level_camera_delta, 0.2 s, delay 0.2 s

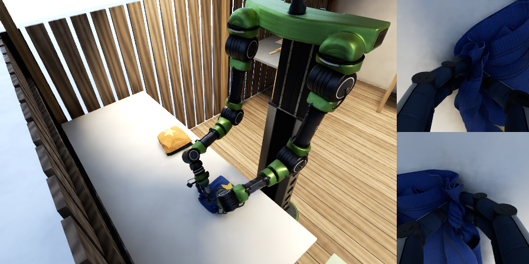R -31 1116 765, 6 100 -7, -61 9 79, 2, tips 0 -16 145, 12 4 147, -12 3 147. L 53 1115 662, -6 99 8, -14 -9 99, 4, tips 0 20 145, 12 0 146, -12 -2 145. Base. Camera 1134, -4 66 75, 100 5 0

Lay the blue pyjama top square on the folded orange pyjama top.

R502479503497500507498t500526487i500481490m500481489 L503479502496501506496t500477490i500518490m500516492 B500500500
